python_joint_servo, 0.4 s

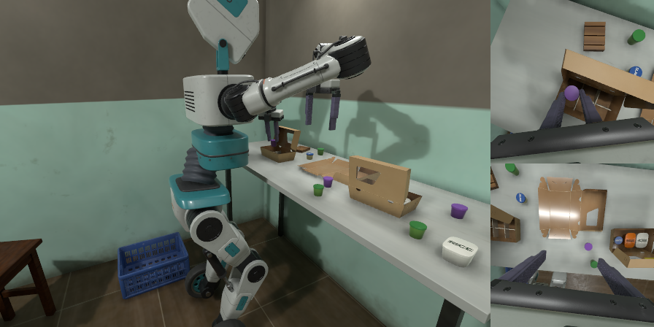R joints 120 45 -97 109 -65 97 -116, 398 -188 233, 0 0 -100, 0 -100 0, 128. L joints 90 47 -88 123 78 -97 108, 420 205 95, 21 14 -97, 54 -84 0, 36. Torso joints 308. Base. Camera -257 -946 390, 38 87 -31, 91 -41 -1
right.servo_j([2.100, 0.789, -1.692, 1.902, -1.136, 1.692, -2.024])
right.gripper.move(0.128)
left.servo_j([1.575, 0.822, -1.528, 2.154, 1.356, -1.695, 1.886])
left.gripper.move(0.036)
torso.move(0.308)
base.move(0.000, 0.000, 0.000)

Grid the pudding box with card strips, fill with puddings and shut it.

left.servo_j([1.511, 0.812, -1.566, 2.117, 1.271, -1.640, 1.872])
left.gripper.move(0.033)
